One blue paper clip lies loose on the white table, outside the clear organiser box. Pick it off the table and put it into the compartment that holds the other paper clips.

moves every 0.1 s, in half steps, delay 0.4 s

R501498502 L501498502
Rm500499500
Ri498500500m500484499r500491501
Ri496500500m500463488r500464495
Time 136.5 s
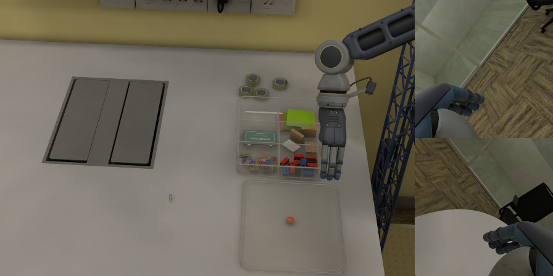C542 R570756516500600500493500400081t513490603i518589604m503590605r489590602e641674540 L687754430500600500507500600081t513510603i518411604m503411605r489410602e725672521

Ri496500500m501453468r502447472
Ri497500500m502466463r502458456
Rr502482465
Rr501497483
Rm500499495r500499494
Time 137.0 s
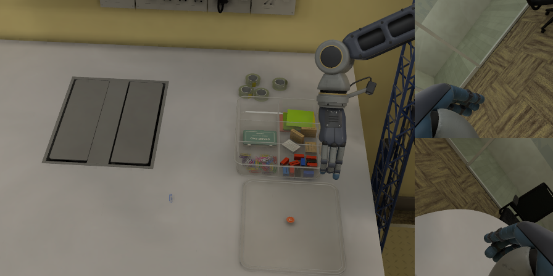C542 R570756516500600500493500400073t513490603i515589604m503561599r489564601e641674540 L687754430500600500507500600081t513510603i518411604m503411605r489410602e725672521

Rt500501500i500499500m500500496r500500495
R491504508500504500500t500508501i500491500
R477512516500510500500t500512496i500486493
R459524527498518499500t500514490i500485487
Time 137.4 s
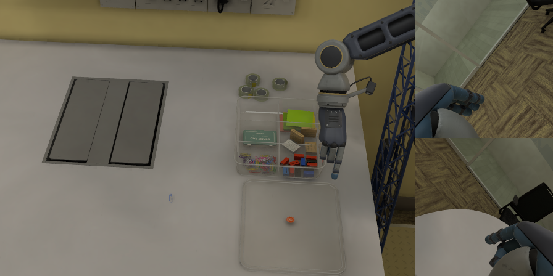C542 R570756516500600500493500400061t513489603i513589604m505537566r492533560e641674540 L687754430500600500507500600081t513510603i518411604m503411605r489410602e725672521

R443532537498526499500t500512487i500489488
R429540544498530499500t500511490i500490494
R421544550498534499500t501511495i501490498
R418546553498536499500t501510498i502489500
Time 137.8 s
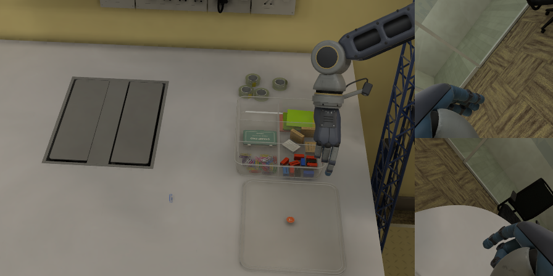C542 R566758518500600500488500401044t513500602i513575601m505537563r491534556e639674540 L687754430500600500507500600081t513510603i518411604m503411605r489410602e725672521

R416546552498538499500t501510500i501495500
R416548552499538498500i500498500
R418548553498536499500t500501499i501495498m500500499r500500499
R418548551498536499500t500498500i500498500m500500499r501500500
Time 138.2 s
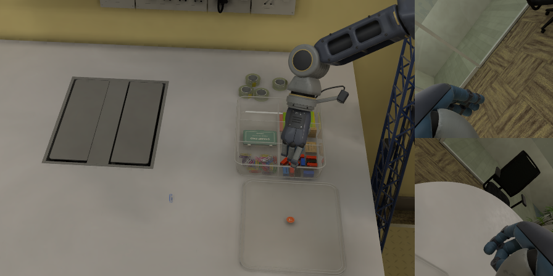C542 R551767527501600498465499406022t514515591i514562591m505537563r491534556e627679541 L687754430500600500507500600081t513510603i518411604m503411605r489410602e725672521

R418550551498536499500t500501500m501500500r500500501
R418554551498538499500t500501499i500498500m500500501r500500501
R421554550498538499500t501510496i502490496m500500498r500500498
R421556548500536500500t500501500i500499500m499500500r500500499
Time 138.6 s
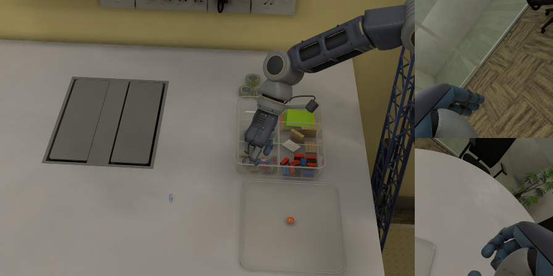C542 R532778538502600497441499419012t514521590i515555591m505537562r492534555e612688544 L687754430500600500507500600081t513510603i518411604m503411605r489410602e725672521

R423558548500536500500i499504501m500500501
R426562547498538499500r500500501
R426564545498538499500
R428568546498536499500
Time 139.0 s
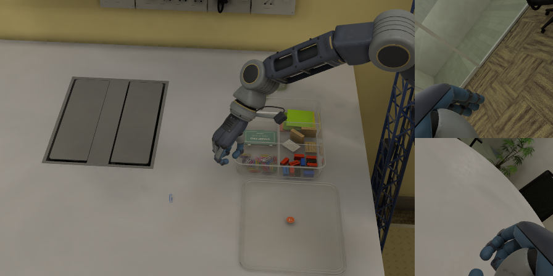C542 R514790549503600495421499439005t515526589i516550589m505537561r492534555e599701547 L687754430500600500507500600081t513510603i518411604m503411605r489410602e725672521

R431572542498536499500
R438570540500534500500
R447566532499532502500
R459554526499526502500
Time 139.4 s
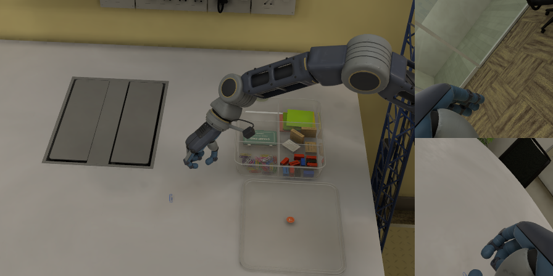C542 R498804558503600493407500463011t514523590i514556591m505537563r492534555e588717549 L687754430500600500507500600081t513510603i518411604m503411605r489410602e725672521

R472540519500518500500
R483522509500510500500
hold
hold
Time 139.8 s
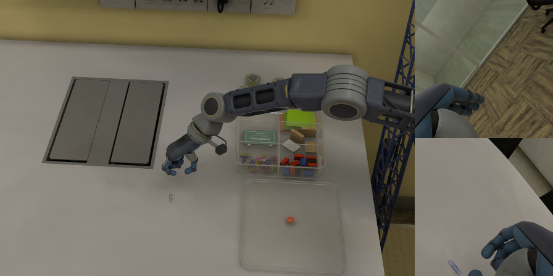C542 R485819566501600491401500486011t514523590i514556591m505537563r492534555e579738550 L687754430500600500507500600081t513510603i518411604m503411605r489410602e725672521

hold
hold
hold
hold
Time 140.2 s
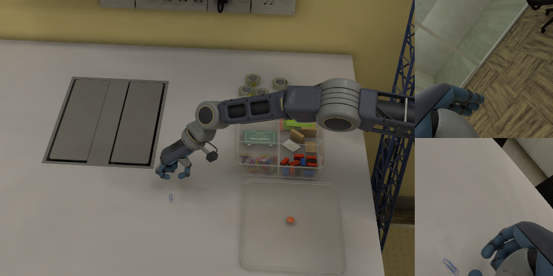C542 R482823567501600491400500493011t514523590i514556591m505537563r492534555e578747550 L687754430500600500507500600081t513510603i518411604m503411605r489410602e725672521

R503496505
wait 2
R500500500
R498510499500502500500
R495524496
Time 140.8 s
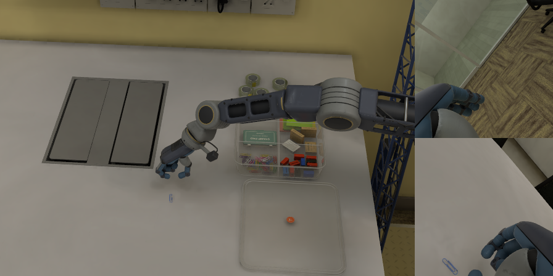C542 R482823568501600491400500493011t514523590i514556591m505537563r492534555e578746551 L687754430500600500507500600081t513510603i518411604m503411605r489410602e725672521

R492538493499504502500
R490548493499504502500
R492550493499504502500
R495548496499504502500
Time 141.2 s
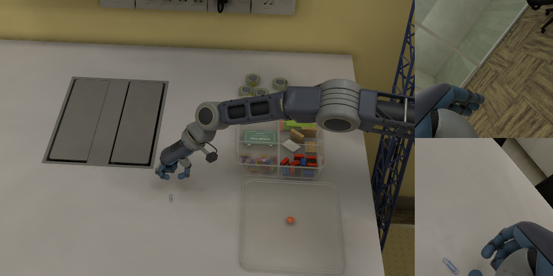C542 R481825568501600491400500494011t514523590i514556591m505537563r492534555e577747551 L687754430500600500507500600081t513510603i518411604m503411605r489410602e725672521

R496536499
R498526499
R500516500500500500500
R502510501
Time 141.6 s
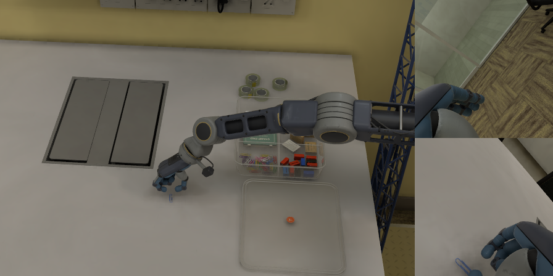C542 R479835566500600491400499496011t514523590i514556591m505537563r492534555e577757551 L687754430500600500507500600081t513510603i518411604m503411605r489410602e725672521

R501506502
Ri500500501
Rt500500501i500500501
hold
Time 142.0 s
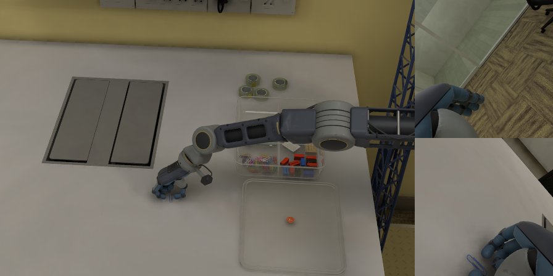C542 R479840565499600491400499497011t514523590i514556591m505537563r492534555e577763552 L687754430500600500507500600081t513510603i518411604m503411605r489410602e725672521

Rt500504501i500496501
hold
Ri500495500
Rt500502500i500495500
Ri500495500
Rt500502501i500496501
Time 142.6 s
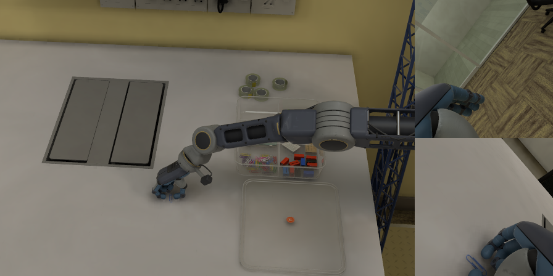C542 R478840566499600491400499497009t514524590i515554591m505537563r492534555e577764552 L687754430500600500507500600081t513510603i518411604m503411605r489410602e725672521

Rt500497501i500496501
Ri501496501
Rt501500500i500499500
Rt500503499i500499499m500500498r500500498
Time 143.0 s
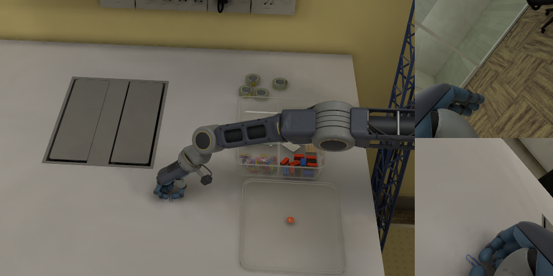C542 R478840566499600491400499497002t515528590i515548591m505537563r492534555e577764552 L687754430500600500507500600081t513510603i518411604m503411605r489410602e725672521

R504504501m500500497
R504498501t500503500r500500497
R504490501m500500497
R502482501
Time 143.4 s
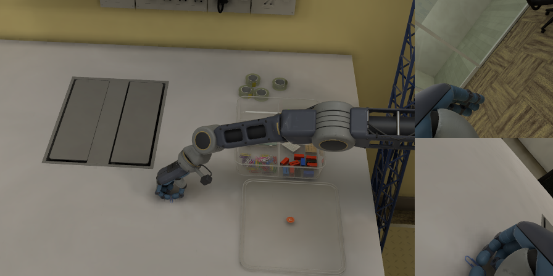C542 R478840566499600491400499497001t515527590i516544591m505537563r492534555e577764552 L687754430500600500507500600081t513510603i518411604m503411605r489410602e725672521

R502474501t500503499i500497499m500500497r500501498
R510468507
R521458514
R536450527502500501500e507416496
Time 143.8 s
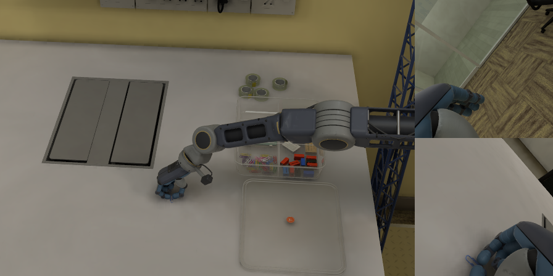C542 R479840566500600491400499497000t514528590i516545591m505537559r492534552e577763552 L687754430500600500507500600081t513510603i518411604m503411605r489410602e725672521

R553446539504498499500
R569450548
R580458555502500499500
R587468557504498499500
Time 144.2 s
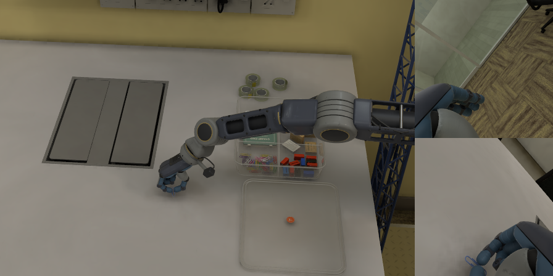C542 R482832568499600491400499497000t514528590i516545592m506537557r492535551e577749551 L687754430500600500507500600081t513510603i518411604m503411605r489410602e725672521

R591474558504498499500
R594482557504498499500
R595488551e545442545
R598498543502498499500
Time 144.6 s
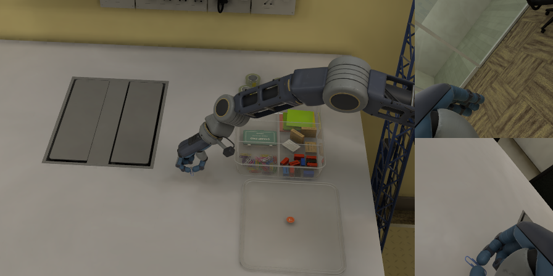C542 R494823577499600494400499496000t514528590i516545592m506537557r492535551e582732555 L687754430500600500507500600081t513510603i518411604m503411605r489410602e725672521

R598504537504498499500
R590510528e527470516
R578512519502498499500e511480497
R557512513
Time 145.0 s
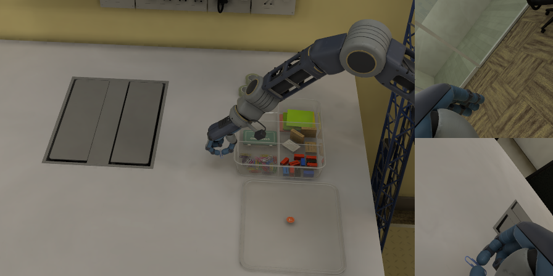C542 R514819588499600497400499495000t514528590i516545592m506537557r492535551e591717566 L687754430500600500507500600081t513510603i518411604m503411605r489410602e725672521

R541508510
R521506506
R508500502
hold
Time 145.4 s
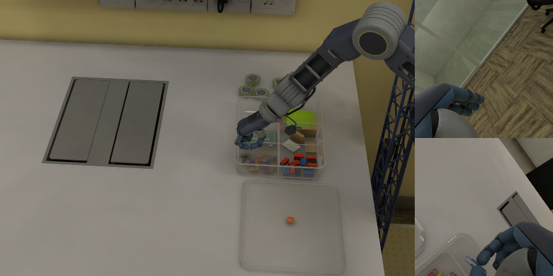C542 R533821594500600499400500494000t514528590i516545592m506537557r492535551e598710570 L687754430500600500507500600081t513510603i518411604m503411605r489410602e725672521

hold
hold
hold
R500500500
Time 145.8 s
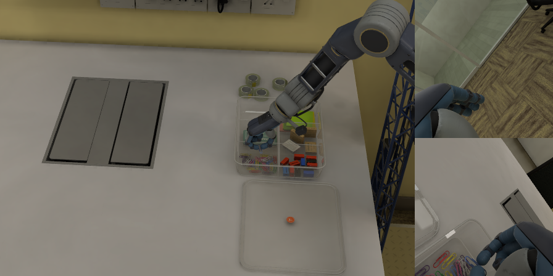C542 R539823596500600500400500494000t514528590i516545592m506537557r492535551e599709571 L687754430500600500507500600081t513510603i518411604m503411605r489410602e725672521

hold
hold
R499500502
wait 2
R502512501
R501526498
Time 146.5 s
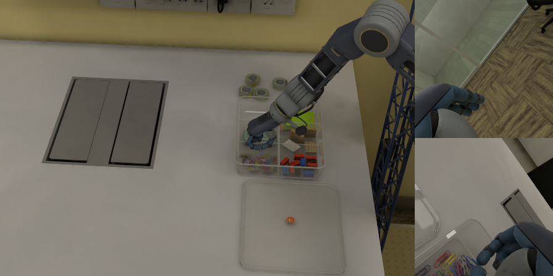C542 R539823596500600500400500494000t514528590i516545592m506537557r492535551e598709571 L687754430500600500507500600081t513510603i518411604m503411605r489410602e725672521

R499538498
R499544498
R500546500
R502542501
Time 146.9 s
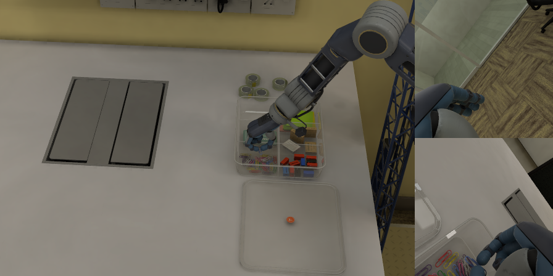C542 R539825595500600499400500494000t514528590i516545592m506537557r492535551e598710571 L687754430500600500507500600081t513510603i518411604m503411605r489410602e725672521

R502532501e488526505
R499520502e494516507
R501510502502500501500e497508503
Re498502499
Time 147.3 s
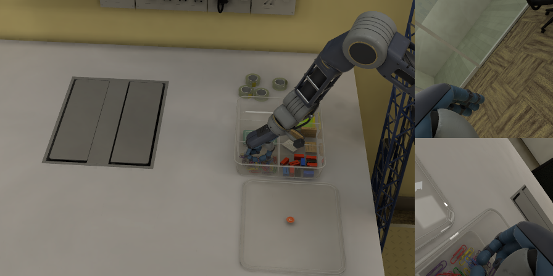C542 R538834595500600499400500494000t514528590i516545592m506537557r492535551e593717571 L687754430500600500507500600081t513510603i518411604m503411605r489410602e725672521

hold
hold
R500498500t500502499i500498499
R500496500t500501500i500499500
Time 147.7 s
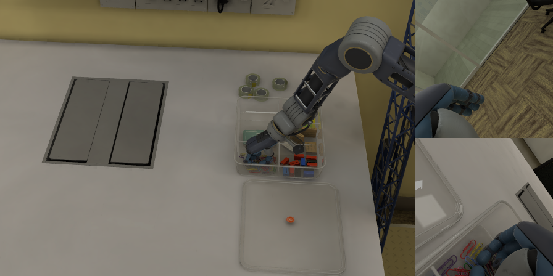C542 R538839595500600500400500494000t514528590i516545592m506537557r492535551e591721572 L687754430500600500507500600081t513510603i518411604m503411605r489410602e725672521

R499492502t500498500i500502500
R501486502t500496500i499504500
R501474502t500492500i499511500m500500501r500500501
R502460501t499484501i498521500m500499503r500499503
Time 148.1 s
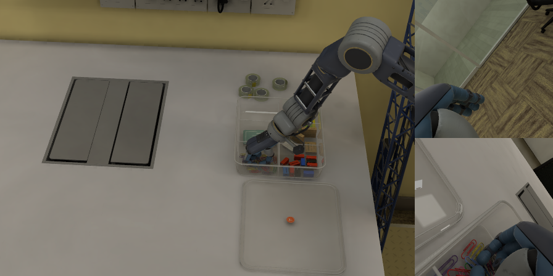C542 R538838595500600500400500494000t514528590i516545592m506537557r492535551e591721572 L687754430500600500507500600081t513510603i518411604m503411605r489410602e725672521

R502442501t499487500r500499504
R502424501t498491499m500500504
R504412499t499497499i499504499r500500502e545436495
R511408497t500499500
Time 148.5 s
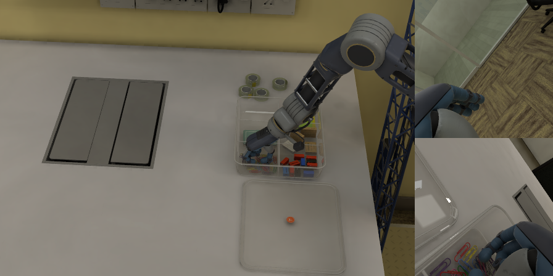C542 R538834595500600500400500494010t514522591i515553592m506537557r492535551e592718572 L687754430500600500507500600081t513510603i518411604m503411605r489410602e725672521

R523416494
R530432490m500500501
R528452490
R521466492
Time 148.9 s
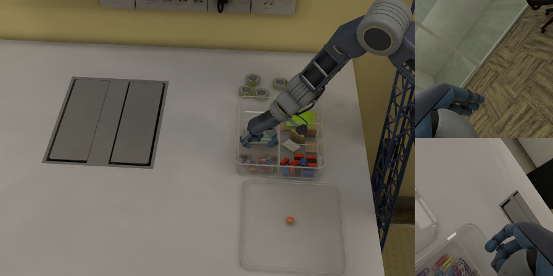C542 R539818595500600501400500494028t512511590i513567591m505536561r492534555e600707570 L687754430500600500507500600081t513510603i518411604m503411605r489410602e725672521

R511482497
hold
R502500501
hold
